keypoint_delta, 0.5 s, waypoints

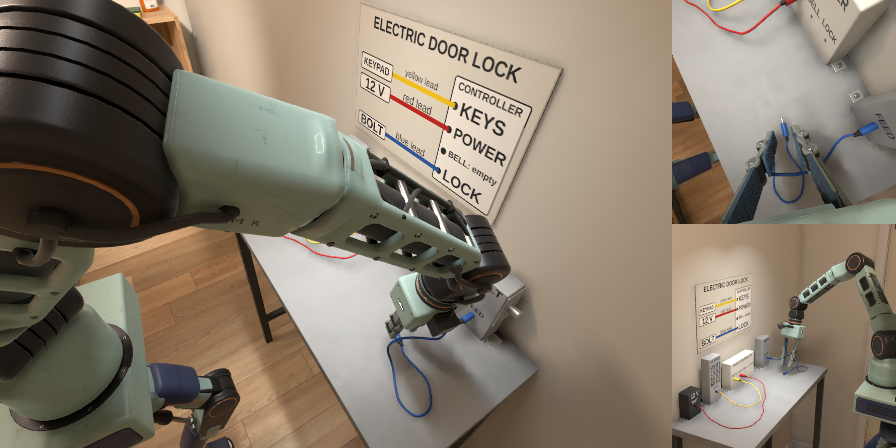R 123 553 316, -9 97 24, 94 0 33, 28. Base. Camera 615, 0 69 72, 100 0 0

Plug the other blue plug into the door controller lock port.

R500506500500501501500501501 B500500500
